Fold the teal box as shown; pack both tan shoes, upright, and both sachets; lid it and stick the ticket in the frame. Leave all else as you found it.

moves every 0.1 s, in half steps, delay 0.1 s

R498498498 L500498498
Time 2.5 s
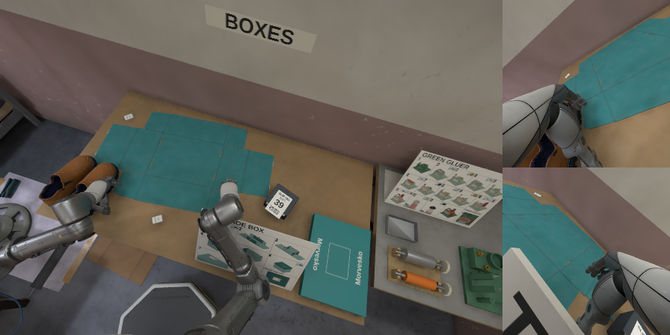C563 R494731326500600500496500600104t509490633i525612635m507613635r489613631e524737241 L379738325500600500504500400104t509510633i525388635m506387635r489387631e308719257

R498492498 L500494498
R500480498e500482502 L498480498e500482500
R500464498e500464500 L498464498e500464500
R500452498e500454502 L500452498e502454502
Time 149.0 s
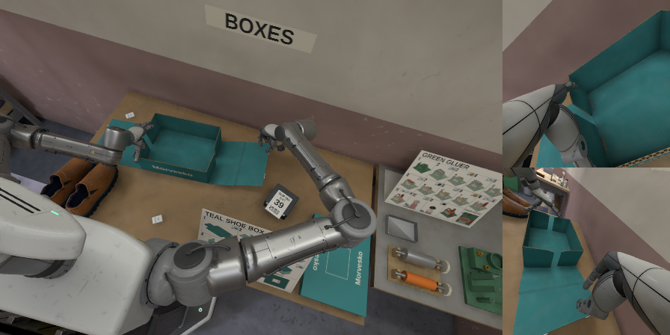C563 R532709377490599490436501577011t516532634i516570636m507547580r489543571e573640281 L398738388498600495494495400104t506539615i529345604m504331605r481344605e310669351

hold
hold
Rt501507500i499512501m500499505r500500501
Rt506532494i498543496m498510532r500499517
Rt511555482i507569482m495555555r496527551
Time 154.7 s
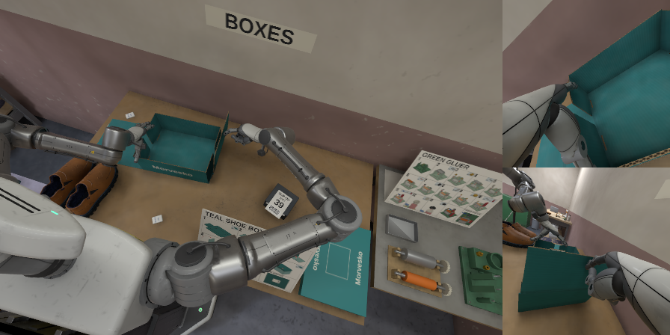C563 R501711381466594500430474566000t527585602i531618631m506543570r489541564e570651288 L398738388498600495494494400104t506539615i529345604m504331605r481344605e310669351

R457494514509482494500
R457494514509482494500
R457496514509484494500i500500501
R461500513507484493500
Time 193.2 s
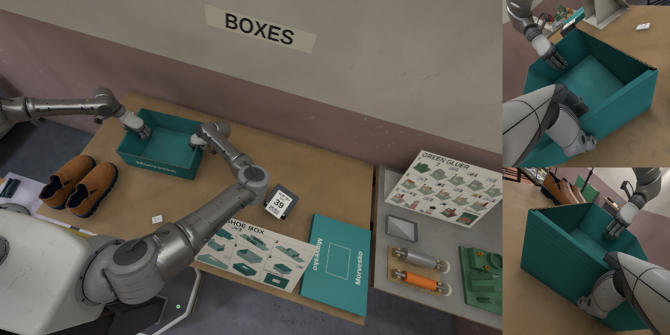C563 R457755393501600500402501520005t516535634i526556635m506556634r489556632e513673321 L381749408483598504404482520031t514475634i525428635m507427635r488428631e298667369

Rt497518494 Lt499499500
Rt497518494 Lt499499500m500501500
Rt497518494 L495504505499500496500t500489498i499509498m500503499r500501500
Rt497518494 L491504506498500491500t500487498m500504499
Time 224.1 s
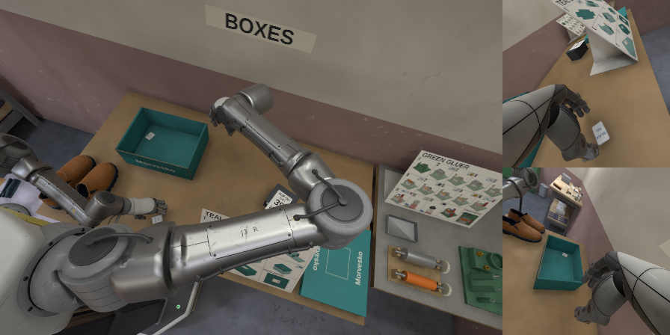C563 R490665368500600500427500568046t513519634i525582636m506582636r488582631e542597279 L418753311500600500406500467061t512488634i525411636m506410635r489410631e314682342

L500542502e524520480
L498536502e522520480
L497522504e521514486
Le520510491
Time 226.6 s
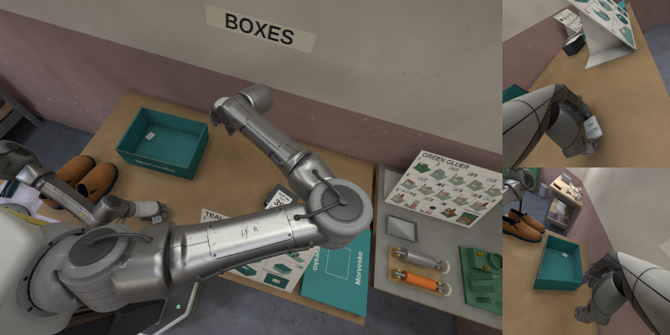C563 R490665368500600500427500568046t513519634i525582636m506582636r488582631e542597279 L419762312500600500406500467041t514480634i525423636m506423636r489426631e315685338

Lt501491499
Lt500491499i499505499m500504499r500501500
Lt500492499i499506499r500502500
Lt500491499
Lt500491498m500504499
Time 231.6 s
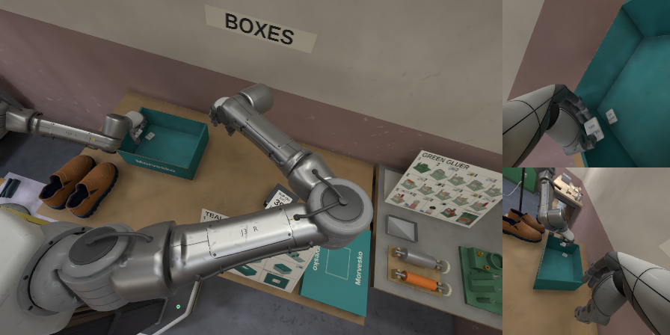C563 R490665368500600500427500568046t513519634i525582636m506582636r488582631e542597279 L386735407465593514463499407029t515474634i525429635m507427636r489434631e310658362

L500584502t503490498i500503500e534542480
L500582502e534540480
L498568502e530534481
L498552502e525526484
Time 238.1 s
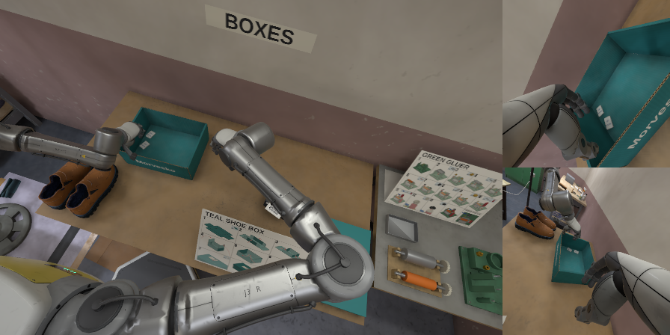C563 R492677346500600500427500568046t513519634i525582636m506582636r488582631e545610257 L391722384465593514463500407057t513486634i525413635m507412635r489412631e310659345

hold
L496498501t500502500i500497500m500498500r500498500
L492472499498506500500t499505500i500494500m500494500r500494500
L487452496496512499500t499509500i500491500m500491500r500491500
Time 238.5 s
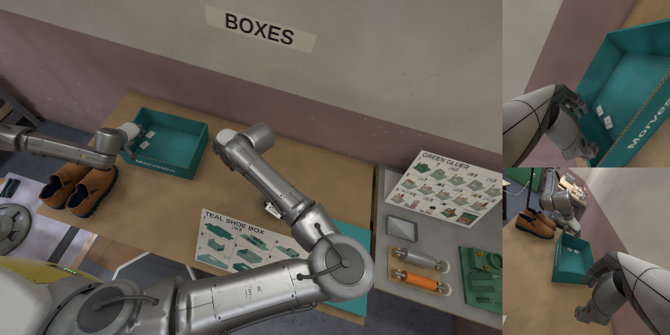C563 R492677346500600500427500568046t513519634i525582636m506582636r488582631e545610257 L391722384465593514463500407058t513486634i525412635m507412635r489412631e309659345

L479466490492520499500t498511499i500490500m500489500r500489500
L472492487490530500500t498511499i500489500m500489500r500489500
L468506484488534500500t498511500i500489500m500489500r500489500e462466497
L466510484488534500500t498510500i500492501m500490500r500490500
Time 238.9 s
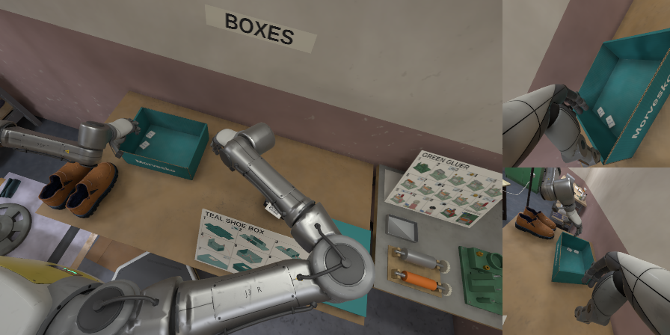C563 R493677346500600500427500568046t513519634i525582636m506582636r488582631e545610257 L387714381468593515449496414081t511497633i525400635m507400635r489399631e300652345

L468508484488532500500i500494500r500494500
L469508482488532500500
L469508482488534498500
L469506482486534497500
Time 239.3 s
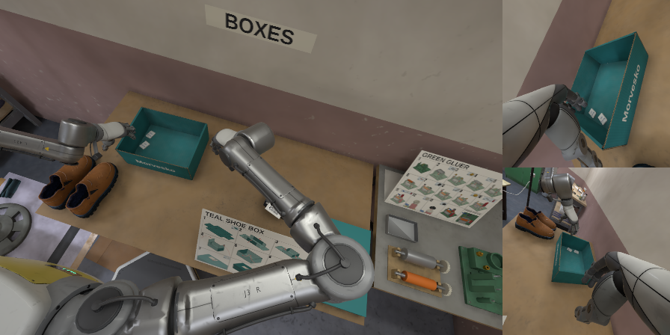C563 R492677346500600500427500568046t513519634i525582636m506582636r488582631e545610257 L381715376471595515429490431100t509507633i525391635m507390635r489390631e289645341

L468506484486534499500
L467506482488534500500
L463504479488532500500
L459504478486532499500
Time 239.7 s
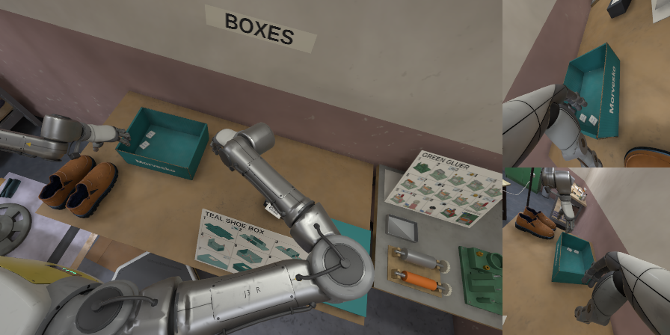C563 R493677346500600500427500568046t513519634i525582636m506582636r488582631e545610257 L374715372476596514413485453101t509508633i525391635m507390635r489390631e280637337

L458504474486534499500
L456502474488534500500
L454502471488534500500e483444491
L454500463486534499500
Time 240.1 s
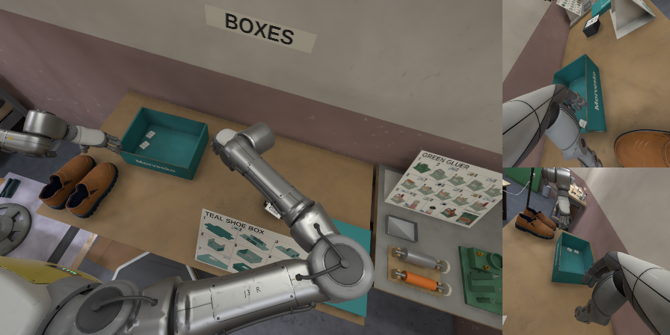C563 R493677346500600500427500568046t513519634i525582636m506582636r488582631e545610257 L366715365479597512404482478101t509508633i525391635m507390635r489390631e273627333

L450500450486534499500
L444500439486534501500
L441498434486534501500
L443502435487532502500
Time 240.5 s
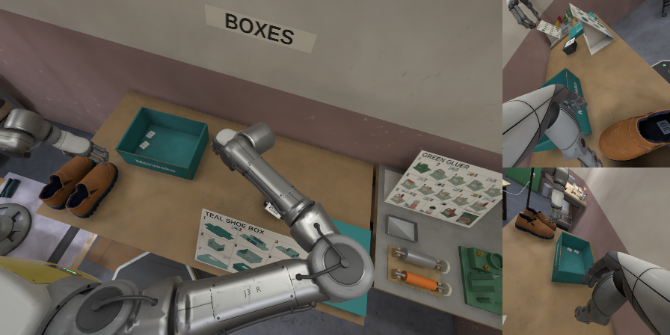C563 R493678346500600500427500568046t513519634i525582636m506582636r488582631e545610257 L355714354482598509402482505101t509508633i525391635m507390635r489390631e268615329

L455522447487526502500
L466538465489518502500
L480528486494510501500
L492512499
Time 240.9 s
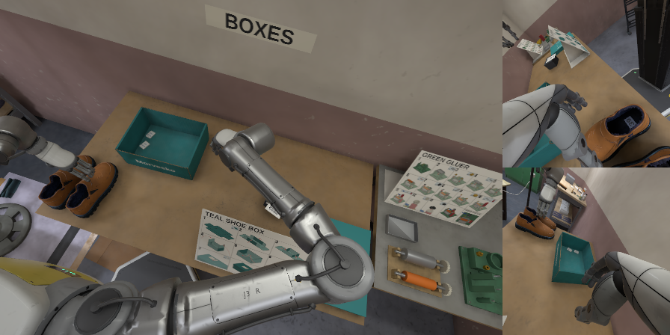C563 R492677346500600500427500568046t513519634i525582636m506582636r488582631e545610257 L346717341484598506405483525101t509508633i525391635m507390635r489390631e265612325

hold
hold
L499540506
L501576508
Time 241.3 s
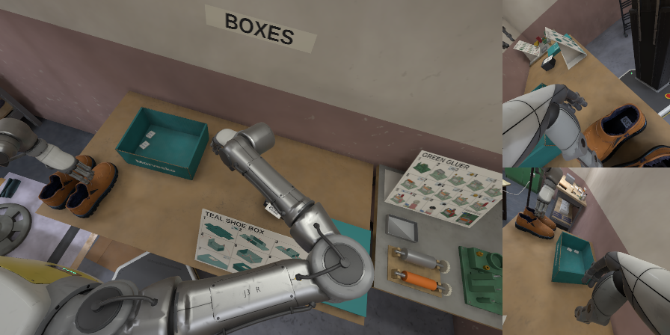C563 R493677346500600500427500568046t513519634i525582636m506582636r488582631e545610257 L345718340484599505405483527101t509508633i525391635m507390635r489390631e265612325

L501584508
L499580508e519554518
L497578506
L497572504
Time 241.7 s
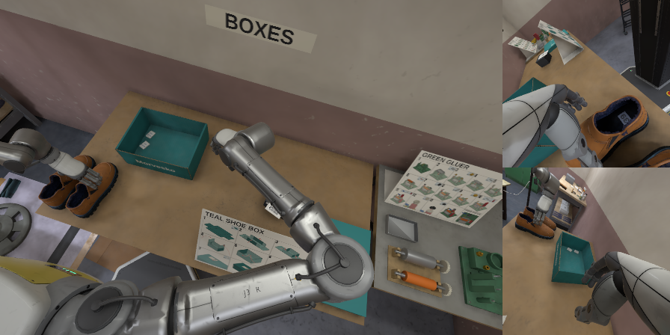C563 R492678347500600500427500568046t513519634i525582636m506582636r488582631e545610257 L346735341483598505405483527101t509508633i525391635m507390635r489390631e269623330

L496562501
L495548503
L495528505
hold
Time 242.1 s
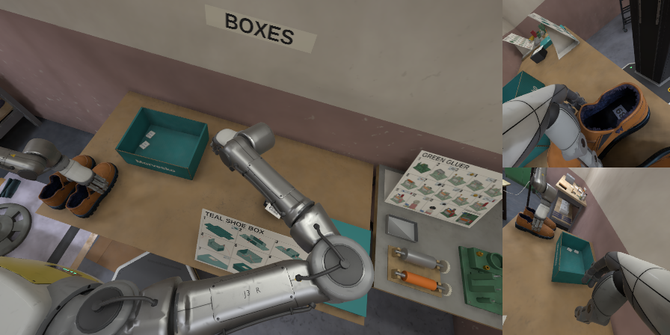C563 R493677346500600500427500568046t513519634i525582636m506582636r488582631e545610257 L346747340483598505405483527101t509508633i525391635m507390635r489390631e272632332

hold
hold
Lt500497500i500502500m500502500r500502500
Lt501494500i500506500m500506500r500505500
hold
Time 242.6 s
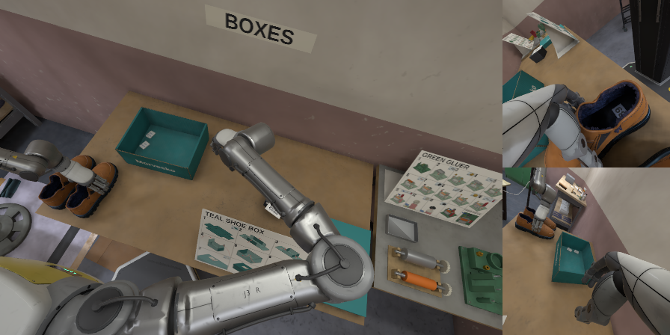C563 R493677346500600500427500568046t513519634i525582636m506582636r488582631e545610257 L346748340483598505405483527098t509506634i525392635m507391635r489391631e272633332

Lt501495500i500505500m500506500r500505500
Lt501494500i500505500m500505500r500505500
Lt501494500i500505500m500505500r500505500
Lt501494500i500505500m499500500r500505500
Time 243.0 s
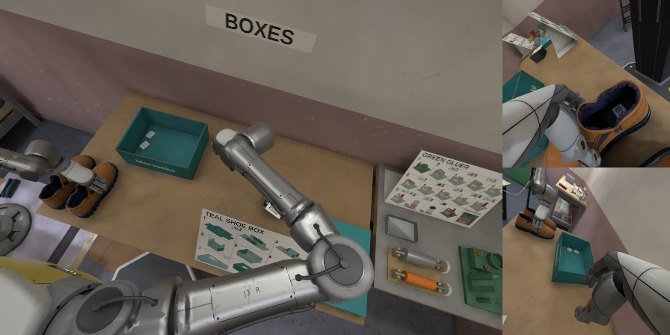C563 R493677346500600500427500568046t513519634i525582636m506582636r488582631e545610257 L346748340484598505405483527084t511499634i525399635m507397635r489397631e272633332

Lt500494500m500502500r500501500
Lt501481500i499510501m500506500r500503500
Lt502469499i499516501m500510500r500504500
Lt502466498i499519501m500511500r500506501
Lt502465497i499521500m500512500
Lt502466496
Lt502466496r500505500
Lt502466496
L497504506t502466496
L497492506t502466496
L497476506t501466496
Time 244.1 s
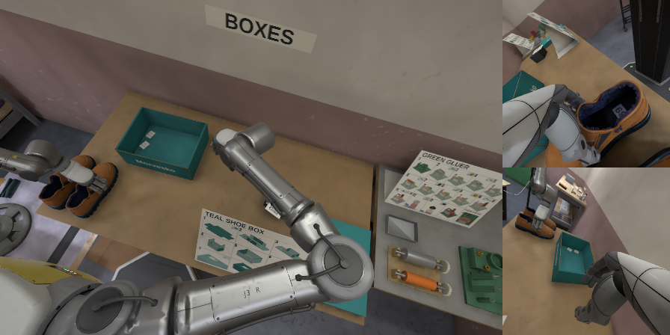C563 R492678346500600500427500568046t513519634i525582636m506582636r488582631e545610257 L346748340484599505405483526079t511495634i525401636m507398635r489399631e272632332

R497502504 L497456506t501466496
L497438504t501466496
L497426504t501466496m499512499
L497420506t501466496
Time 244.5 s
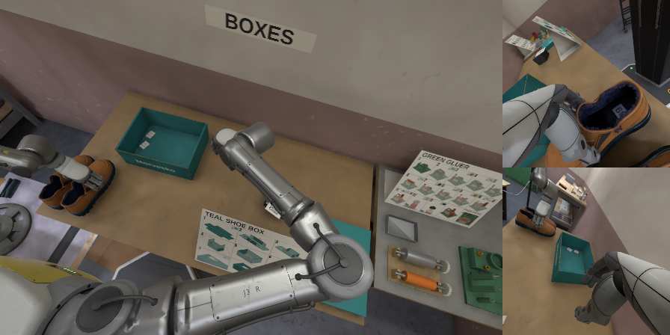C563 R492677347500600500427500568046t513519634i525582636m506582636r488582631e545610257 L346739341484599505405483527079t511495634i525401636m507398636r489399631e270626330

L497416506t501466496
L497414506t501466496r500506500
L497416506t501466496m500512499
L497422506t501466496e493444482
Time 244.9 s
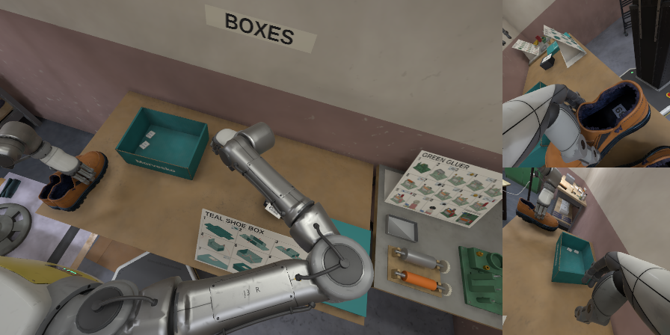C563 R492677346500600500427500568046t513519634i525582636m506582636r488582631e545610257 L346720341484599506405483527079t511495634i525401636m507398635r489399631e265613326

L497452504t501466496
Lt501466496
L497500508t501466496
Lt501466496
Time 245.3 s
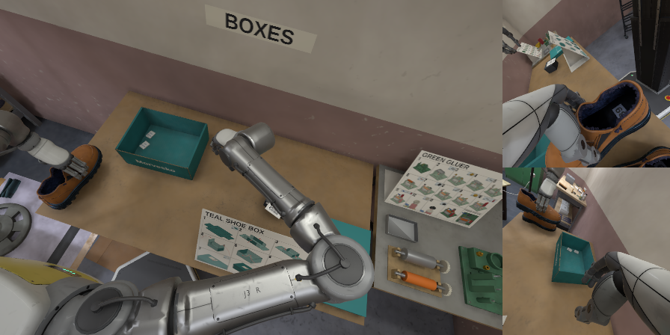C563 R493677346500600500427500568046t513519634i525582636m506582636r488582631e545610257 L346709340484599505405483527079t511495634i525401636m507398635r489399631e264606323

L502502511498498500500t501466496
L525500529500484500500t501466496
L549500552500470500500t501466496
L564500563500466500500t500466496
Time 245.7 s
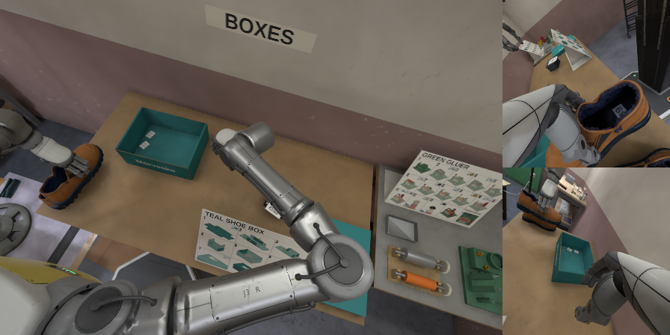C563 R492677346500600500427500568046t513519634i525582636m506582636r488582631e545610257 L349709343483599504404483522079t511495634i525401636m507398635r489399631e265607325

L565500565500464500500t500466496
L565500565500464500500t500466496
L564500563500464498500t500466496
L564498563502464498500t500466496
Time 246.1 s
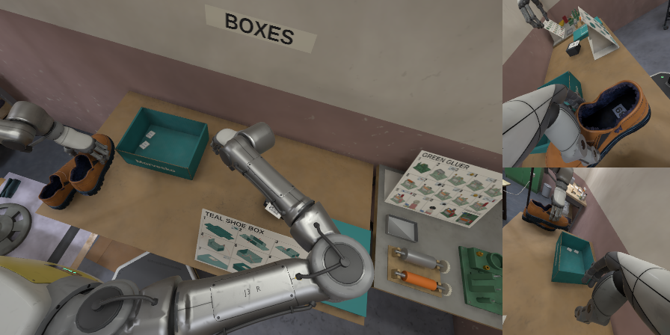C563 R493678347500600500427500568046t513519634i525582636m506582636r488582631e545610257 L363709356482598498402482495079t511495634i525401636m507398635r489399631e274613334

L564498563502464498500t500466496
L564500563502464498500t500466496
L565500565502464498500t500466496e562530540
L565500565502464500500t500466496
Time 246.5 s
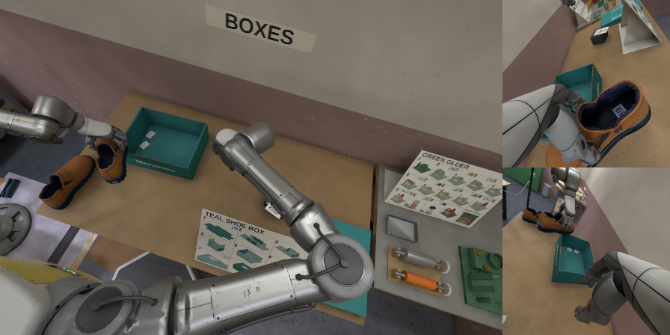C563 R492677346500600500427500568046t513519634i525582636m506582636r488582631e545610257 L377709368483598494407482468079t511495634i525401636m507398635r489399631e283620342

L566500563502464500500t500466496
L566500561502464498500t500466496
L566500563502464498500t500466496
L564500563502464500500t500466496
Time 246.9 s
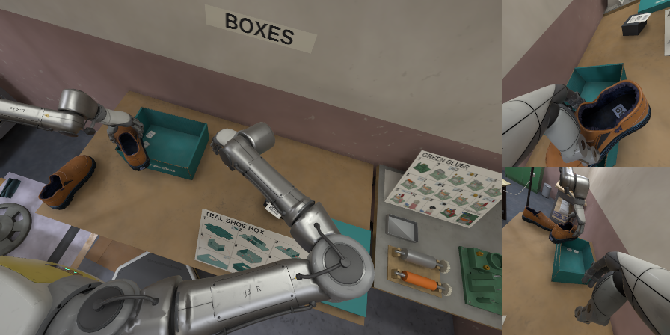C563 R493677347500600500427500568046t513519634i525582636m506582636r488582631e545610257 L394709383486598489421482441079t511495634i525401636m507398635r489399631e300628351

L564500563502462500500t500466496
L566498563502462498500t500466496r501506501e591514525
L566500563502464498500t500466496e596510522
L566500561502464500500t500466496e602508519
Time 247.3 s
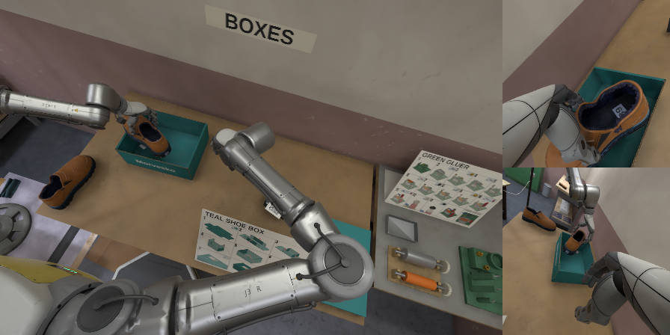C563 R493677347500600500427500568046t513519634i525582636m506582636r488582631e545610257 L407709394489598485438482424079t511495634i525401636m507398635r489399631e313632354

L564500561502464500500t500466496r500505500
L564498563502464500500t500466496
L559498558502466500500t499466496
L536498535504480501500t499466496
